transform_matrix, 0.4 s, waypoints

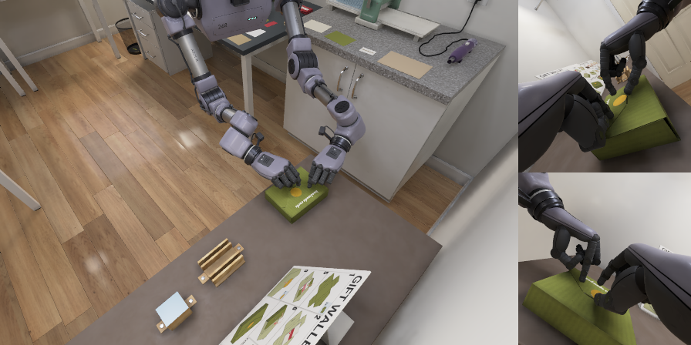R 681 -116 62, 50 36 -79, 74 29 60, 5, tips 15 32 124, 22 60 126, 5 44 74, -11 40 66, -27 38 60. L 704 -60 48, 23 -48 -85, -36 77 -53, 0, tips 21 -44 80, 20 -48 125, 5 -44 75, -11 -40 66, -27 -37 60. Base. Camera 1095 -438 765, -56 28 -78, 47 88 -2
right matrix: -0.449 0.740 0.500 0.681 0.886 0.295 0.359 -0.116 0.118 0.604 -0.788 0.062; gripper: 0.005; thumb: 0.015 0.032 0.124; index: 0.022 0.060 0.126; middle: 0.005 0.044 0.074; ring: -0.011 0.040 0.066; little: -0.027 0.038 0.060
left matrix: -0.905 -0.358 0.231 0.704 -0.425 0.769 -0.477 -0.060 -0.007 -0.530 -0.848 0.048; gripper: 0.000; thumb: 0.021 -0.044 0.080; index: 0.020 -0.048 0.125; middle: 0.005 -0.044 0.075; ring: -0.011 -0.040 0.066; little: -0.027 -0.037 0.060
base: 0.000 0.000 0.000

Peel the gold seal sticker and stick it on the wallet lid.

right matrix: -0.449 0.741 0.500 0.680 0.886 0.295 0.358 -0.116 0.118 0.603 -0.789 0.058; thumb: 0.015 0.031 0.124; index: 0.021 0.060 0.126; ring: -0.011 0.040 0.065; little: -0.027 0.037 0.059
left matrix: -0.905 -0.358 0.229 0.703 -0.424 0.770 -0.476 -0.061 -0.006 -0.528 -0.849 0.045; thumb: 0.021 -0.044 0.081; index: 0.020 -0.047 0.125; middle: 0.005 -0.043 0.075
